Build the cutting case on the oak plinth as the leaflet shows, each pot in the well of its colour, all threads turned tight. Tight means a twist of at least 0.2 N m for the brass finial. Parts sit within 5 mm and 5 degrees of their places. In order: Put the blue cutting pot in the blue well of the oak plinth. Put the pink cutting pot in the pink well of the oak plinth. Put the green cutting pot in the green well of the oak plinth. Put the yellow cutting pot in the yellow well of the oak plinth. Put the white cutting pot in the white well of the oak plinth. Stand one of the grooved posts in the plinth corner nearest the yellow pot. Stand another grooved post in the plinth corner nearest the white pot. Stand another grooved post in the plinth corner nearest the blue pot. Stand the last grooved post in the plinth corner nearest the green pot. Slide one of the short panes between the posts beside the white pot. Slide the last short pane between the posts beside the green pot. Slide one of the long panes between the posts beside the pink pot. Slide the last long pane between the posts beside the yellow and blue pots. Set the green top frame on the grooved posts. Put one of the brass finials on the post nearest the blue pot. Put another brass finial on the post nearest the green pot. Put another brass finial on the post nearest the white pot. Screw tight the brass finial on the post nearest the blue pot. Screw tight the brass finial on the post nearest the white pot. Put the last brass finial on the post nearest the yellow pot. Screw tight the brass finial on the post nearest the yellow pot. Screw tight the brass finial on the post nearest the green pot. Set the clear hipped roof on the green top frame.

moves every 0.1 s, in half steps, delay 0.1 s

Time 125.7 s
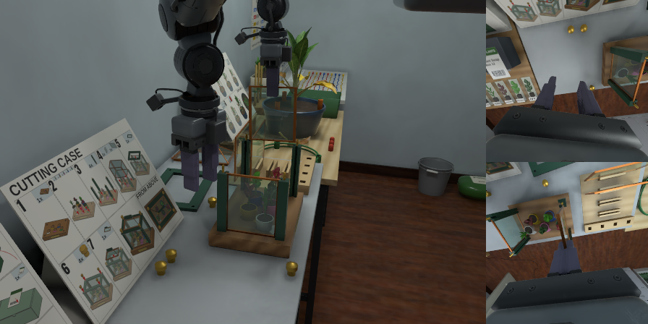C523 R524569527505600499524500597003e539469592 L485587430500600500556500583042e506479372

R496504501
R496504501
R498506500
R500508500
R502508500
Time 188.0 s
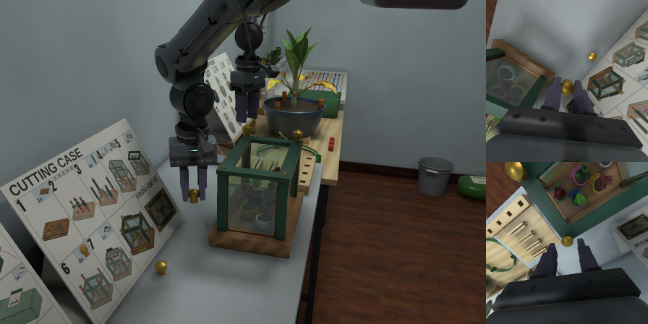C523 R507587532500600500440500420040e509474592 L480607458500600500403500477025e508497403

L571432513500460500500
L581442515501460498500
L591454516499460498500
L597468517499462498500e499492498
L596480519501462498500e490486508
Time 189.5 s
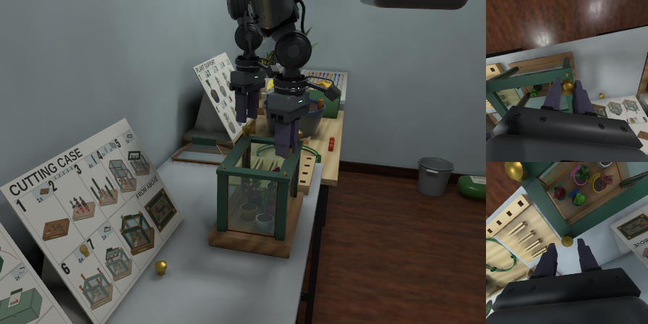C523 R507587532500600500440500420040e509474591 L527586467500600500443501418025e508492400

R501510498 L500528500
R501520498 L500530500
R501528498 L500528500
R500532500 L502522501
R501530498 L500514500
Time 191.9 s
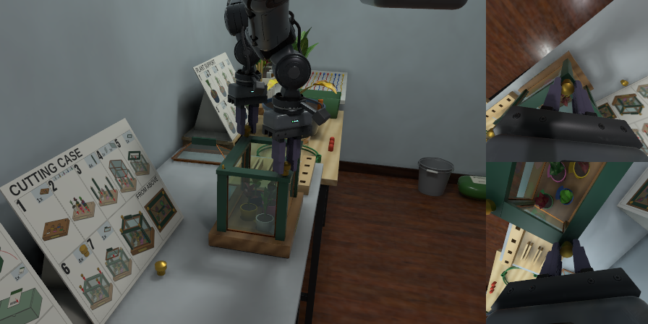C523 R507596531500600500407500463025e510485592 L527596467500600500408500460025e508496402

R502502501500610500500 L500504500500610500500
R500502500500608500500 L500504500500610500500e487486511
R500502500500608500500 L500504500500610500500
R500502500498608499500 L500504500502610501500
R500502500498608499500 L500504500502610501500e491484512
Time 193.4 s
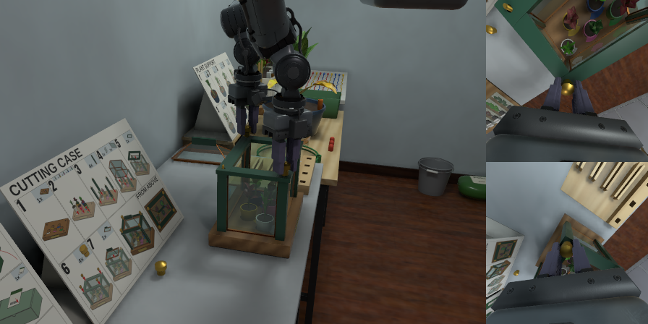C523 R507596531500600500593500538025e515499598 L527596467500600500591500542025e504489406

R501502498499608502500e500500500 L502504501502610501500
R500502500499608502500e498498499 L500504500500610500500e502506499
R500502500500608500500 L500504500500608500500
R500502500500606500500e500500500 L500504500500608500500
R500502500499608502500e498496499 L500504500500610500500
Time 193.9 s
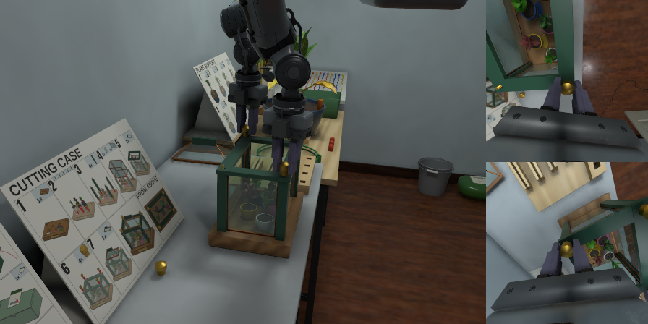C523 R507596531500600500580500439025e516500598 L527596467500600500582500443025e504490406

R500502500500600500500 L500504500500602500500
R500502500500562500500 L502504501500564500500
L500504500500522500500
hold
R500502500500500500500
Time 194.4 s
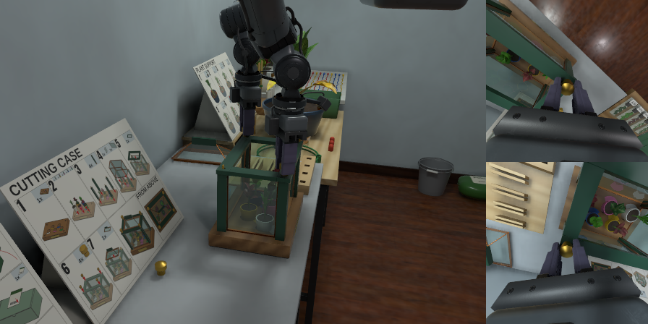C523 R507596531500600500523500403025e516501599 L527596467500600500527500404025e502488408

hold
L500500500
hold
hold
hold
R500502500500498500510 L500500500500500500510
R500502500500498500508 L500500500500500500508
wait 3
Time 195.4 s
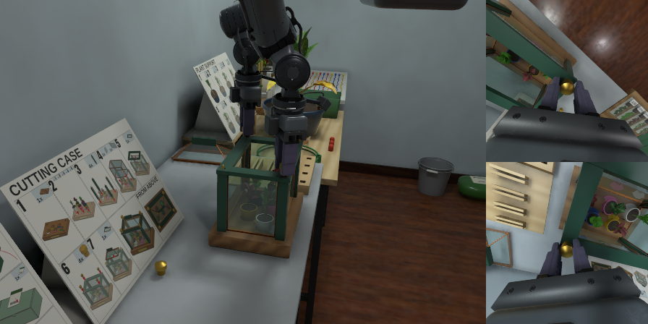C523 R507596531500600500522500403027e516501599 L527596467500600500527500404033e503488408

R500502500
R500500500500496500500 L500500500500498500500
R500500500500462500500 L500502500500464500500
R501500498500420500500 L502504501500420500500
R501500498500398500500e487474493 L502502501500398500500
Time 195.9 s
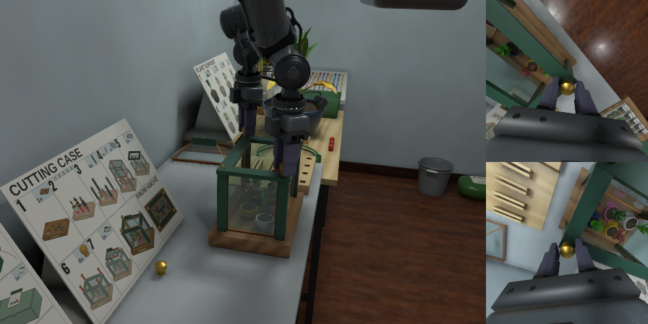C523 R507596531500600500543500410033e516500599 L527596467500600500545500411033e503488407

R500500500500392500500 L501500498500392500500
R500498500500392500500 L500500500500392500500
R500500500500392500500e489468489 L500500500498392499500e505512495
R500500500500392500500 L500500500498392499500
R498498499500392500500 L498500499500392500500
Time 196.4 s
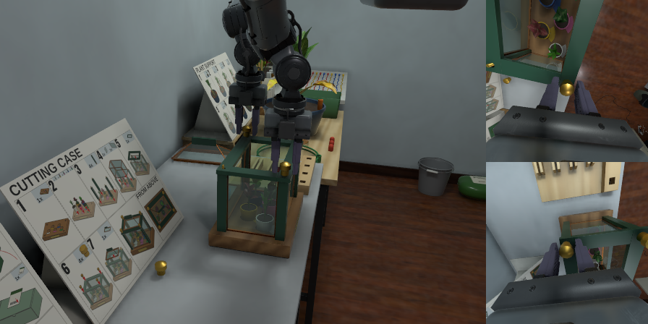C523 R507596531500600500600500491033e513493596 L527596467500600500600500494033e506493404

R500500500500394500500e490470485 L500502500499392502500e508514492
R500500500500394500500 L500500500499392502500
R500500500500392500500 L499500502500392500500
R500500500500392500500e491466481 L500500500500392500500e507510496
R500500500500392500500 L501500498500392500500
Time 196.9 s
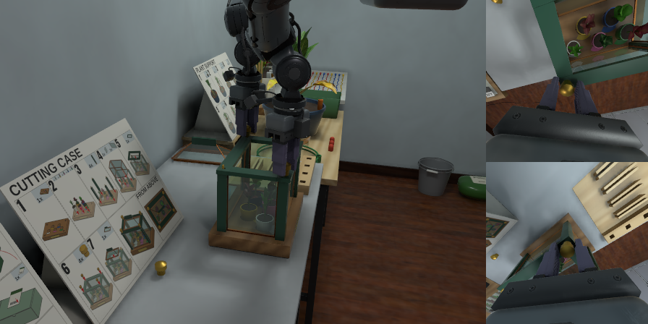C523 R507596531500600500559500581033e510485592 L527596467500600500556500583033e509497402

R500498500500392500500e495484486 L500500500500392500500
R502500499500392500500e498492493 L502500501498394499500
R499500502500392500500e500498500 L499500502500394500500
R498500501500392500500e501502504 L498500499500392500500
R501500498500392500500e501504504 L501500498500392500500
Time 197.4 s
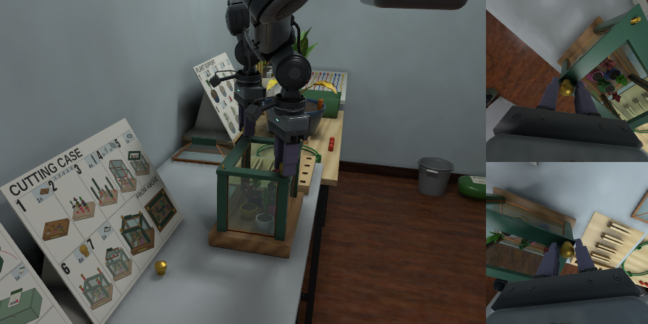C523 R507596531500600500460500592033e508480589 L527596467500600500457500590033e511500400

R500500500500392500500e500500500 L502500501500392500500
R500500500500394500500e499496496 L500500500498392499500
R500500500500394500500e501502504 L498500499498392499500
R500500500500392500500e500500500 L500500500500392500500
R502500501500392500500e501502504 L502500501500392500500
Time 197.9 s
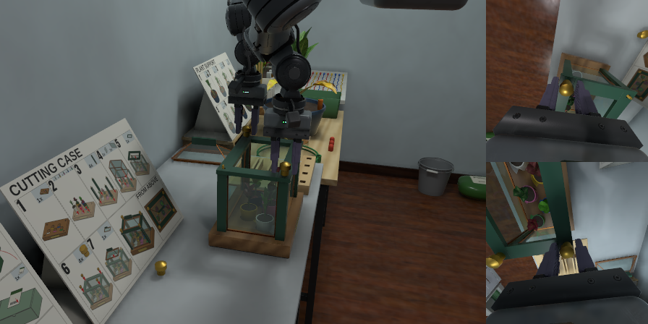C523 R507596531500600500401500512033e508480589 L527596467500600500400500508033e513503399

R500498500500392500500 L500500500500392500500
R499500502500392500500e499498498 L499500502500392500500e495494503
R498500499500396500500 L500500500500396500500e490486506
R500500500500430500500e498494491 L500500500500430500500
R500500500500472500500 L500500500500474500500
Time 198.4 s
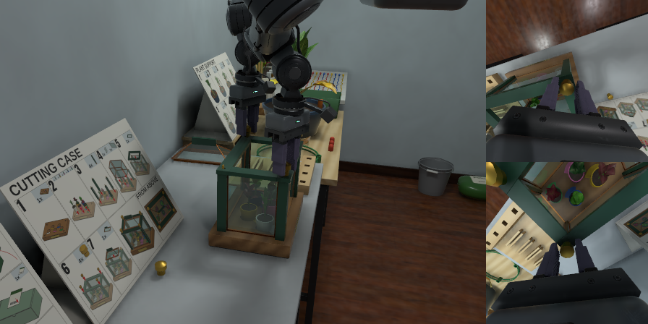C523 R507596531500600500436500424033e508479588 L527596467500600500438500421033e513503399

L500500500500496500500
R498498499500500500467 L500500500500500500467
hold
R500500500
hold
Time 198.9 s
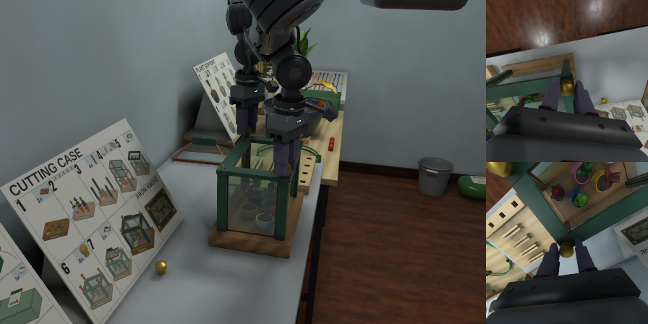C523 R507596531500600500440500420030e508478588 L527596467500600500443500418025e514503399

hold
hold
R500500500500504500500 L500500500500504500500
R500500500500538500500 L500500500500538500500
R500502500500582500500 L500500500500580500500
R500502500500602500500 L500500500500602500500e490488506
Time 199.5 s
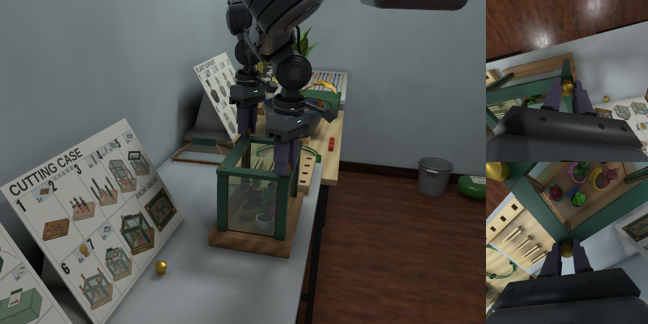C523 R507596531500600500431500428025e508479589 L527596467500600500433500426025e513503399

R500500500500606500500 L500500500500608500500
R500500500500608500500 L500500500500608500500
R500502500500608500500 L500500500500606500500
R500502500500608500500 L500500500500608500500e490486506
R500502500500608500500 L500500500500608500500
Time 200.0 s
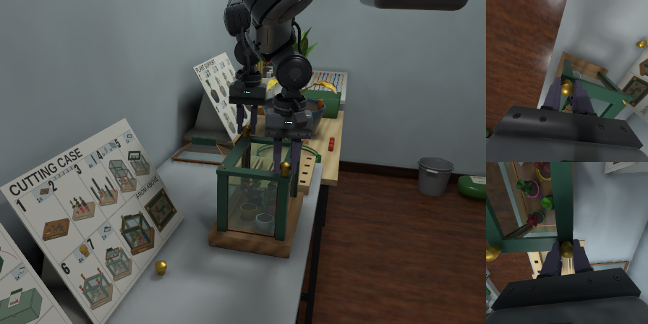C523 R507596531499600500402499521025e511488594 L527596467500600500401500517025e512500400

R500502500500608500500 L500500500500608500500
R500500500498608499500e510524511 L500500500500608500500e489486510
R501500498498608499500 L500500500500608500500
R501502498498608499500 L500500500500608500500
R501502498500608500500 L500500500500608500500
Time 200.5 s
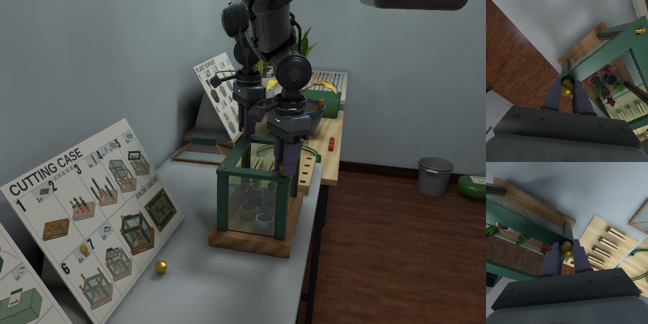C523 R507596531500600500469500595025e514496597 L527596467500600500465500594025e509497402

R501502498498608499500e502504501 L500500500500608500500e489484511
R501502498498608499500 L500500500500608500500
R501502498498606499500e498494499 L500500500500608500500
R502500499500608500500 L501500498500608500500
R500502500500608500500e500500500 L498500499500608500500
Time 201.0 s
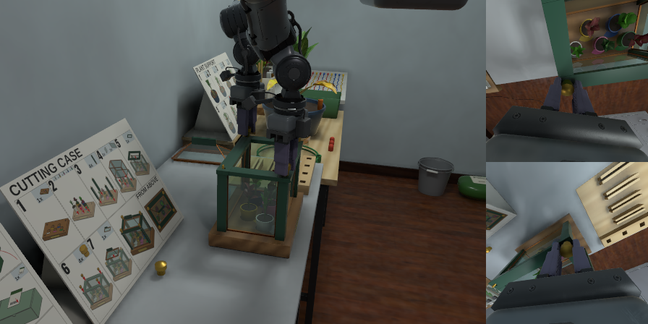C523 R507596531500600500566500575025e515498598 L527596467500600500564500577025e506493404

R500502500499608502500e499498502 L500500500500608500500
R500502500500608500500e501502502 L500500500500608500500
R500502500500608500500e500500500 L500500500500608500500e500500500
R501500498500608500500e499498502 L500500500500608500500
R501500498499608502500e498496499 L500500500500608500500
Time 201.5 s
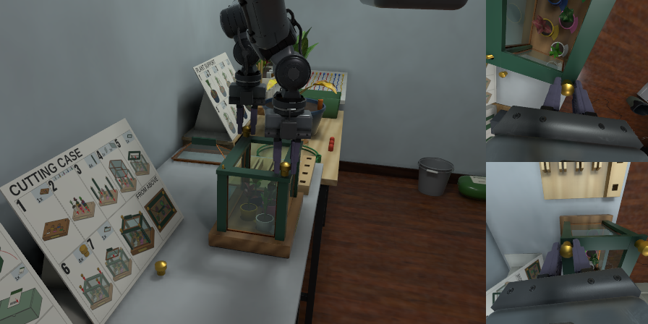C523 R507596531500600500598500481025e515499598 L527596467500600500599500484025e504491406

R500502500499606502500 L498500499500608500500
R500502500498606499500e499496502 L500500500500606500500
R500502500498606499500 L500500500500604500500
R500502500500572500500 L500500500500572500500
hold
